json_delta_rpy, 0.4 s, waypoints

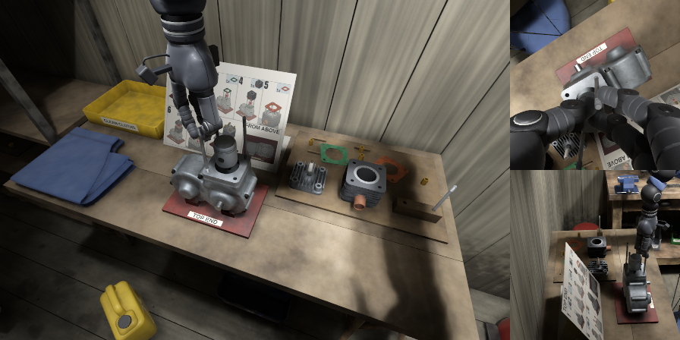R 506 204 286, 0 1 -100, 66 75 1, 0, tips 0 -9 176, 15 12 178, -15 2 175. Base. Camera 134 16 605, 66 14 -74, 21 -98 0

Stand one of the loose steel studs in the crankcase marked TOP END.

{"arm": {"position": {"x": -1.6, "y": -1.8, "z": 0.5}, "rotation": {"roll": -0.1, "pitch": 0.1, "yaw": -14.8}, "grip": 0.02, "thumb": {"thumb_x": 0.0, "thumb_y": -7.1, "thumb_z": 0.1}, "index": {"index_x": 0.0, "index_y": 6.0, "index_z": -0.2}, "middle": {"middle_x": 0.0, "middle_y": 8.1, "middle_z": 0.5}}, "base": {"forward": 0.0, "left": 0.2, "turn_left": 0.0}}
